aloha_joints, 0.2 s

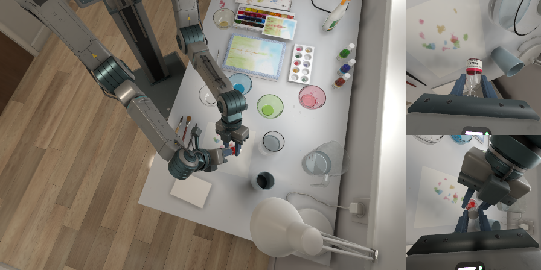R joints 53 -14 38 -147 82 -147, 762 78 163, 2 68 -73, 40 67 63, 22. L joints 32 -10 75 1 -76 -62, 759 109 128, 50 -19 -85, 81 46 38, 36. Torso joints 798. Camera 868 -22 887, -27 8 -96, 45 89 -6
[0.563, -0.178, 1.310, 0.011, -1.334, -1.087, 0.33, 0.932, -0.251, 0.655, -2.557, 1.437, -2.564, 0.20, 0.798]

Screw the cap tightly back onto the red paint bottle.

[0.564, -0.180, 1.304, 0.008, -1.333, -1.088, 0.28, 0.927, -0.285, 0.687, -2.701, 1.441, -2.518, 0.15, 0.798]
